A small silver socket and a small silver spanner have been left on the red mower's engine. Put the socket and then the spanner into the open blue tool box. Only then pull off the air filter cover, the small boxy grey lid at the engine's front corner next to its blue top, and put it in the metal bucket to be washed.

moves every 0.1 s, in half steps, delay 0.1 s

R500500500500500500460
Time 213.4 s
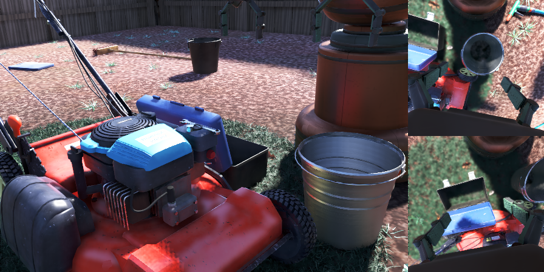C522 R529545574500600500571500430138e531510658 L588541496500600500571500429138e667485454

R495500485500500500460e481490490
R486498463500500500460e452472475
R474498432498500502461e420452451
R463496404497500504500e402436427
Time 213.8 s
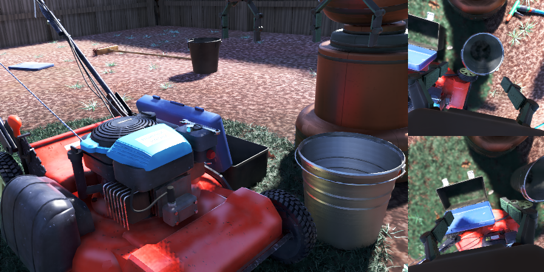C522 R528545571500600500571500430122e529508656 L588541496500600500571500430138e666485454

R456496386495500503500e396426412
R451494377495500505500e402418403
R450496373493500505500e417422399
R448496373493500505500e444446396
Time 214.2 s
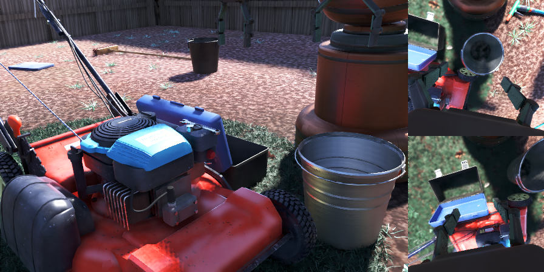C522 R521544552497600499571501430095e512497642 L588541496500600500571500430138e666485454

R449496371493500505500e471472395
R451496371491500504500
R451496371
R451496371493500505500
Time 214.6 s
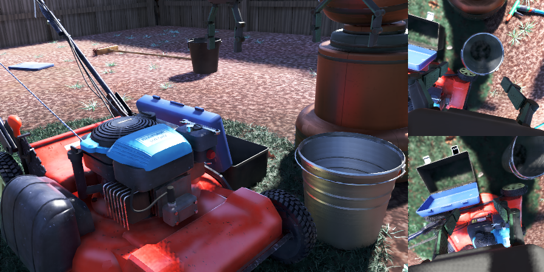C522 R511544529494600495571501429095e505490620 L588541496500600500571500430138e666485454

R451496369493500505500
R453496369493500507500
R453494369493500507500
R453496371493500507500
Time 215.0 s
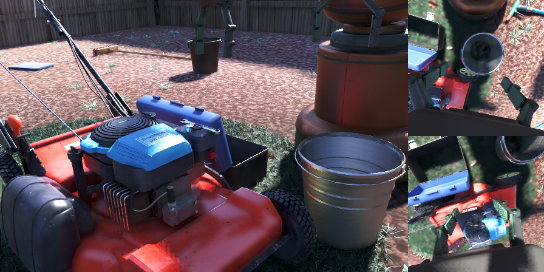C522 R503543510492599493571500429095e506489606 L588541496500600500571500430138e666485454

R451496371493500507500
R451496371493500507500
R454496374
R457498382493498505500
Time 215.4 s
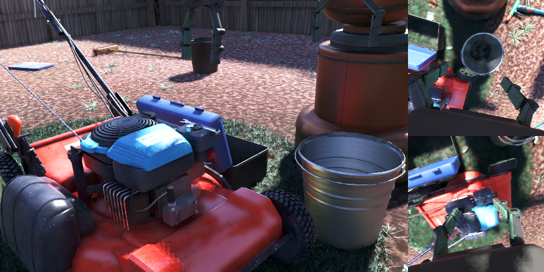C522 R495543488490599490570500429095e509484586 L588541496500600500571500430138e666485454

R463498402
R473498426
R484498452
hold
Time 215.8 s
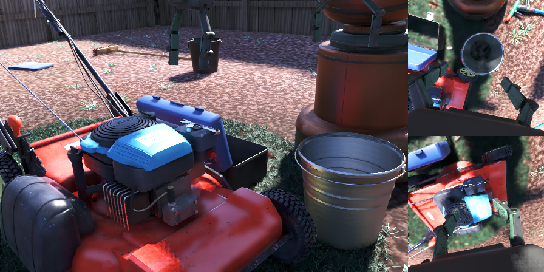C522 R489542473489599488571500429095e516477569 L588541496500600500571500430138e666485454

hold
hold
hold
hold
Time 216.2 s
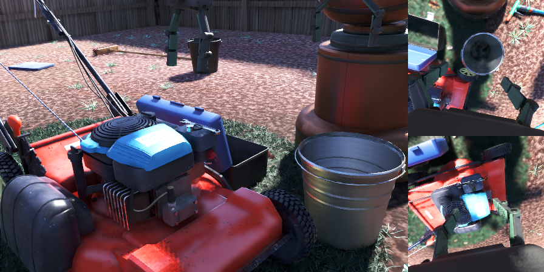C522 R488543471488599488571500430095e518476566 L588541496500600500571500430138e666485454

R500506500e505514497 L502504500e500510500
R500520500e507536495 L502516500e500530502
R502540500502500498500e507566493 L502534502e497556504
R502558500e503588494 L500554502502500498500e495578503
R502572500e503602494 L500568502e495590503
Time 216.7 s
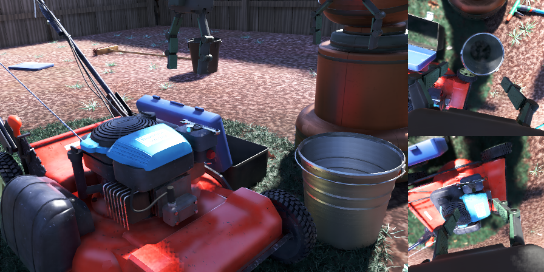C522 R488547471488599488571500430095e519485565 L588544496500600500571500430138e667492455

R500570500e498600498 L500568500e496588501
R500562500e496594497 L500560500e494582499
R500554500e492588499 L500552500e492576497
R500554502e494588499 L500552500e491576496
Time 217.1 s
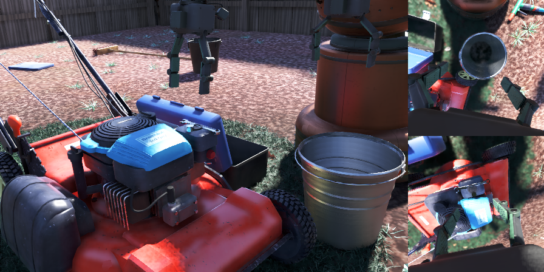C522 R488557471489599488571500430095e519497565 L588555496501600501571500430138e666504455

R500550500e492586497 L502552500e491576496
R500550500e495586495 L502554502e490578498
R500548500e497586493 L500552500e490578498
R500546500e499586494 L500548500e490580500
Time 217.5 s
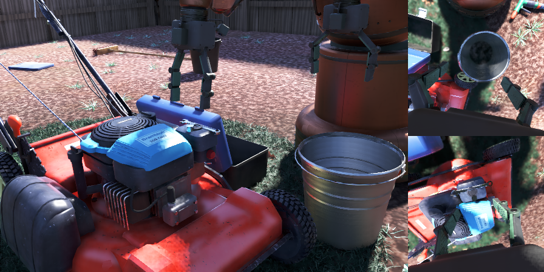C522 R488567471489599488571500430095e517516564 L588565496501600501571500430138e665520454

R498536500e499586492 L498540500498500502500e486578497
R498520500500500502500e504572491 L500526500e486568499
R500506500e508546491 L498510500e489542502
R500496500
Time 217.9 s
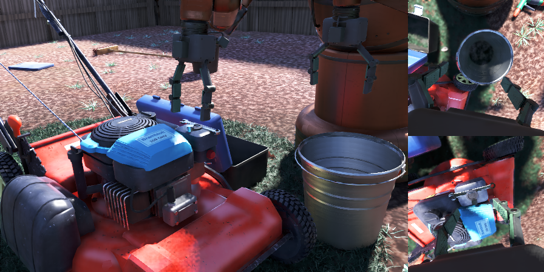C522 R488573471489599488571500430095e517526563 L588571496500600501571500430138e663529454

hold
R500502500500502500500
hold
hold
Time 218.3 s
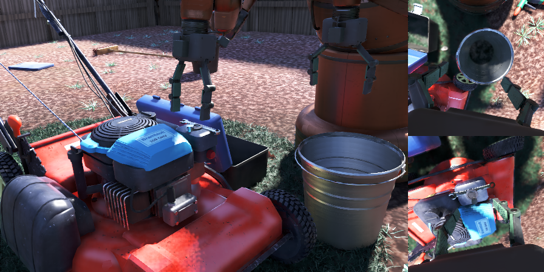C522 R488572471488599488571500429095e518528562 L588571495500600500571500430138e662531454

R499518504507500493460
R501536506512500488460
R499542506512500488460
R499536504507500493460
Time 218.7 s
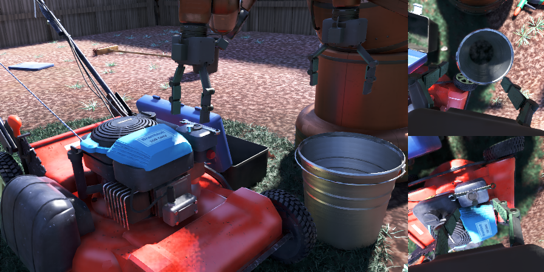C522 R488575471491599491570500429091e518527561 L588571496500600500571500430138e662532454

R500522502502500498460
R500512502500500500460
R500504500500500500460
R500500502500500500460
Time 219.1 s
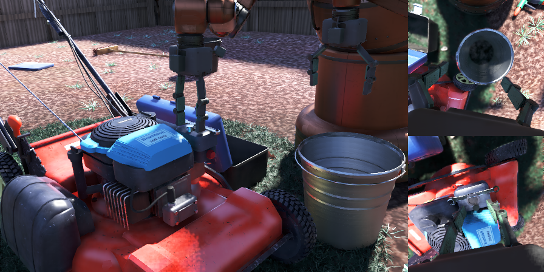C522 R488580471494600494570500429057e519527559 L588571496500600500571500430138e662532454

R500498500500500500460
R502498500500500500461
hold
hold
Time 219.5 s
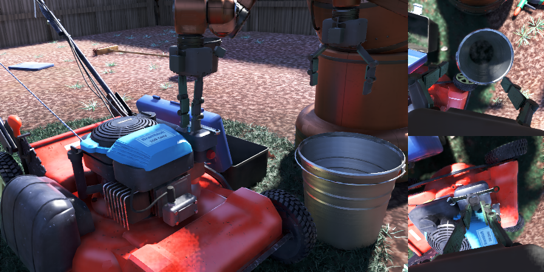C522 R488580471494600494571500429028e519527559 L588571496500600500571500430138e662532454

hold
R500474502
R501448504
R507420520
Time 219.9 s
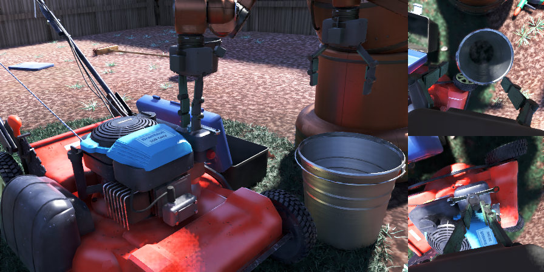C522 R488579471494600494570500429027e519527559 L588571496500600500571500430138e662532454

R519414542
R533426575e484528554
R542446601e470536586
R551472621e453532613
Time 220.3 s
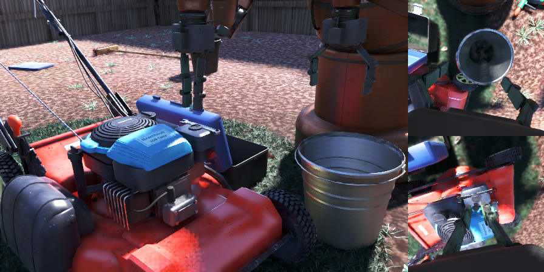C522 R491566477493600493571500429027e517528563 L588571496500600500571500430138e662531454

R556496628e441520632
R557518631e437508641
R557532631e437492645
R558544629e439478645
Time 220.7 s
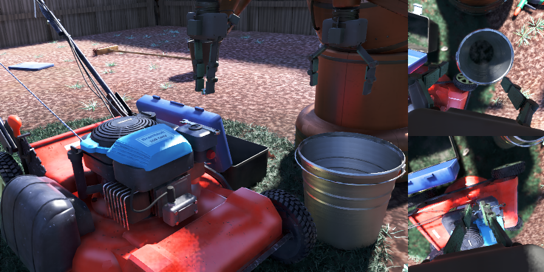C522 R499563497492599493570500429027e509532584 L588571496500600500571500430138e662531454

R556552628e441464644
R554560626e448454639
R551566623e469468633
R547574620e495488625
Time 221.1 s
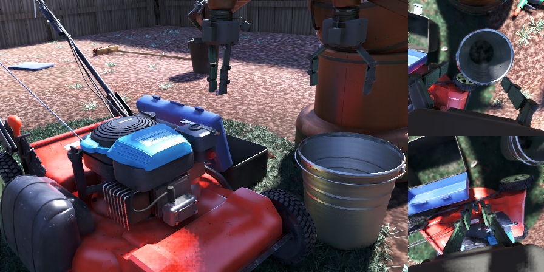C522 R508571517492599493571501429027e499528607 L588571496500600500571500430138e663531454

R542582615
R535592608
R529598599
R525606594e547522600
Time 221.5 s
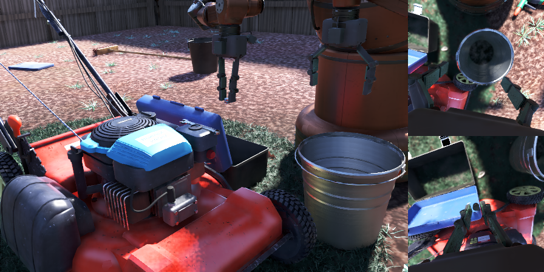C522 R515584537494600494570500429027e500527627 L588571496500600500571500430138e663531454

R522610589e552524595
R521612587
R519614585
R517614583
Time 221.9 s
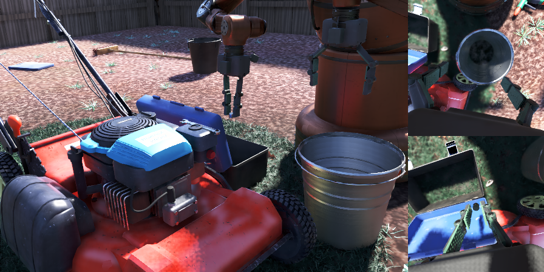C522 R519602552494600494570500429027e508531643 L588571496500600500571500430138e663532454

R517616583
R520616581
R520616579
R520618577e543510542
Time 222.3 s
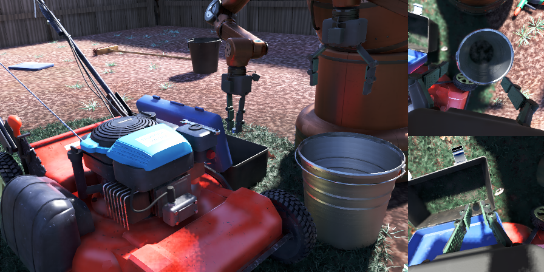C522 R522622565494600495570500429027e516533654 L588571496500600500571500430138e662532454

R519618575
R517620572
R516622568
R512620555
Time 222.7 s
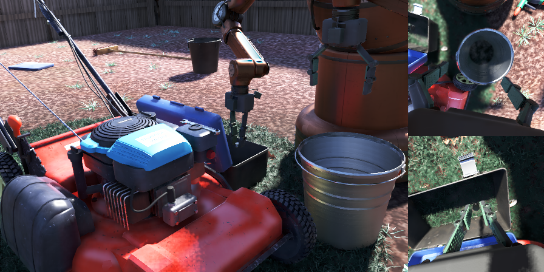C522 R525642578494600494571500429027e524535660 L588571496500600500571500430138e662531454

R511612539
R506594523
R502576511e523530476
R499556504
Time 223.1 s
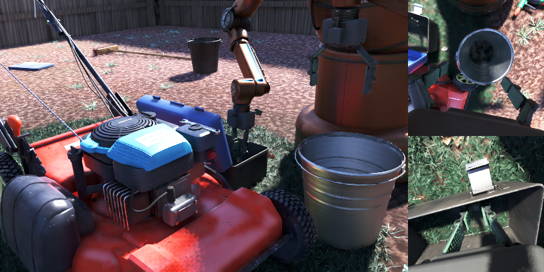C522 R527661586494600494571500429027e531541660 L588571496500600500571500430138e662531454

R500540500
R500524500
hold
hold
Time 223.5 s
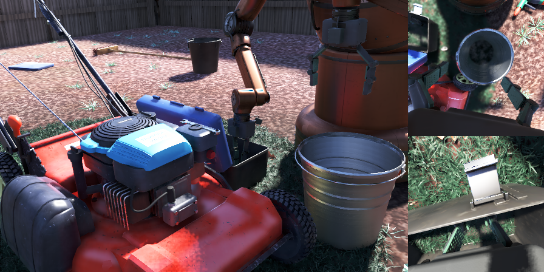C522 R527670586494600494571500429027e533545656 L588571496500600500571500430138e662532454

hold
R500498500500500500513
hold
hold
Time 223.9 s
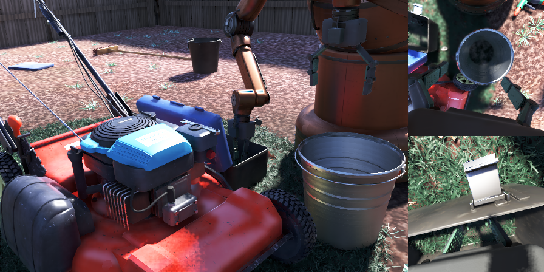C522 R527670586494600494571500429031e534545656 L588571496500600500571500430138e662532454

R500494500
R500472500
R500446498
R498422491500496500500
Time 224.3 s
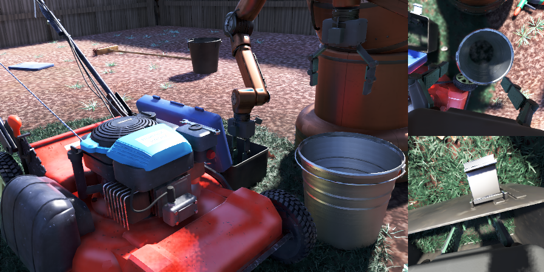C522 R527668586494600494571500429040e533544657 L588571496500600500571500430138e662532454

R498408479500492500500e460460521
R495394458500482500500
R495386438502474500500
R500384423502464498500
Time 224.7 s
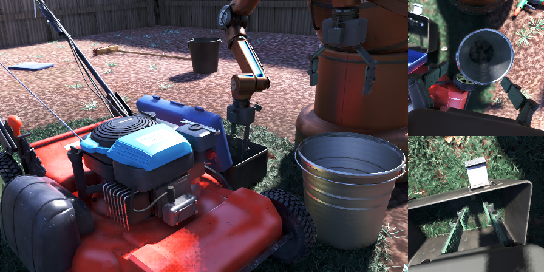C522 R527650580494600494576500435040e525537660 L588571496500600500571500430138e662531454

R504386413504460499500
R511390408504456499500
R515392405504454501500e438484428
R522396402502454498500e442488418
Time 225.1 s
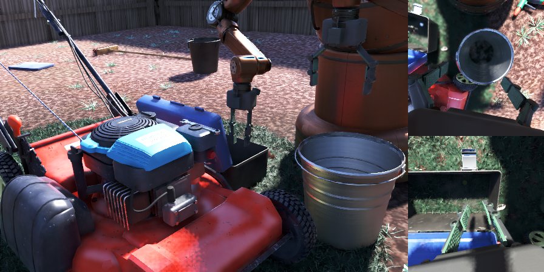C522 R527633568495600494588501452040e517534654 L588571496500600500571500430138e662532454

R522398400502454498500e446490409
R523400398504456499500e451492402
R517400395504456501500e454490394
R511400394504456501500e455484390
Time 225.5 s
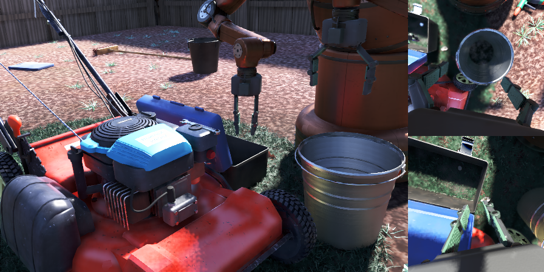C522 R531614549497600495598502480040e506532635 L588571496500600500571500430138e662531454

R503402395502454498500e456478388
R493402395502454498500e456470388
R483404395502456498500e457462388
R472404395504456501500e461452389
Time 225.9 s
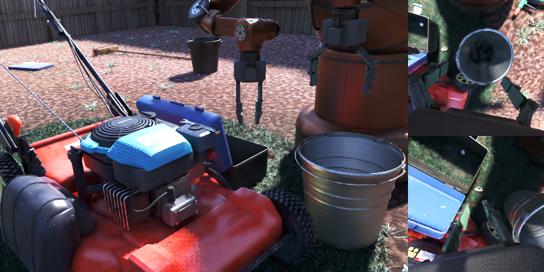C522 R530598531498600496600502506040e499528617 L588571496500600500571500430138e662532454

R467406394504456501500
R458408395502454498500
R452412394502454498500
R447418393502456498500
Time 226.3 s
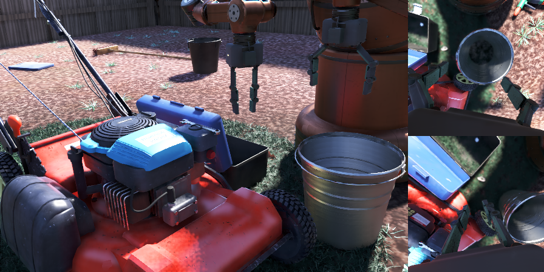C522 R524583514500600498595501532040e493518599 L588571496500600500571500430138e662531454

R443422392502456500500
R439432391502456500500
R433442388502456500500
R430460385502462500500
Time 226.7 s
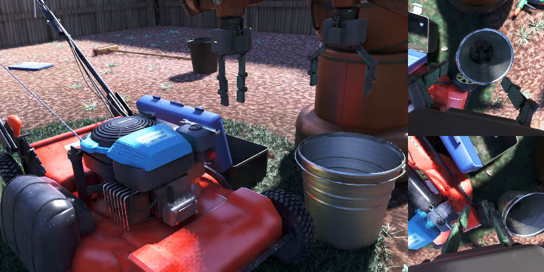C522 R515572498500600499585500552040e492511587 L588571496500600500571500430138e662532454

R426480383500468500500
R430510392500476502500
R438536405498484502500
R455550435498490502500
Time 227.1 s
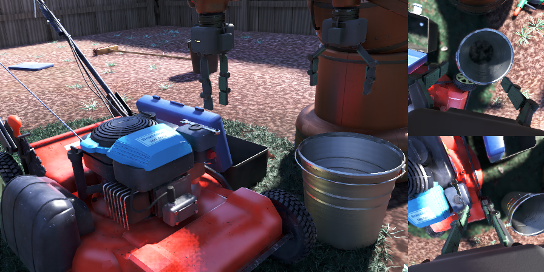C522 R503570479501600501574498567040e495503570 L588571496500600500571500430138e662532454

R473550460
R487534483497498504500
R495520495
hold
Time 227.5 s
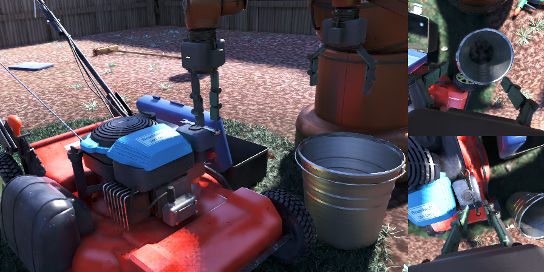C522 R499577472501600501572499569040e501504561 L588571496500600500571500430138e662532454

hold
hold
hold
R500510500500498500500
R498518500500494500500
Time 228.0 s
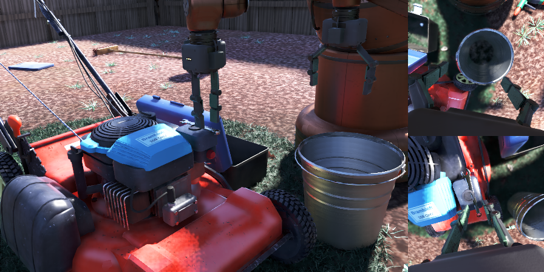C522 R499578472500600500572500569040e501505561 L588571496500600500571500430138e662531454

R498526500
R500524500
R500516500
hold
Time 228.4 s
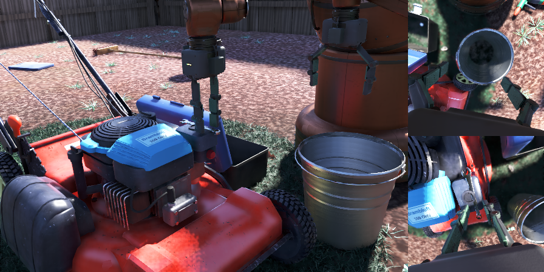C522 R498581472500600500570500571040e502506561 L588571496500600500571500430138e662531454

hold
hold
R500510502500500500490
R500510502500500500490
R500510502500500498490
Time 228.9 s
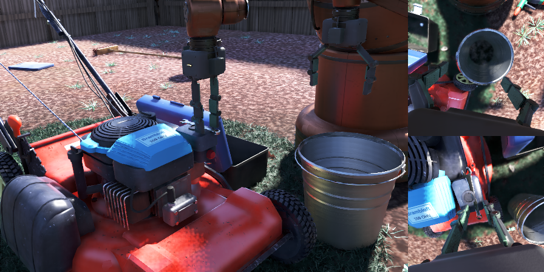C522 R498581471500600500570500571040e502506561 L588571496500600500571500430138e662531454

R500510502500500500472
R500510502500500500500
hold
R500508502
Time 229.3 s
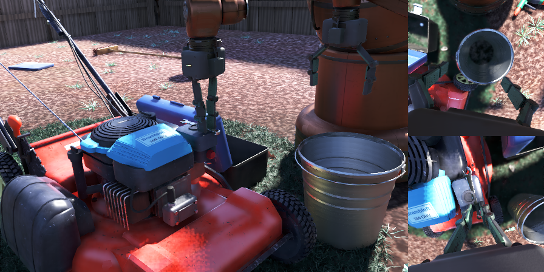C522 R498581471500600500570500571017e502506561 L588571496500600500571500430138e663532454

hold
hold
R500506502500500500497
R500492502
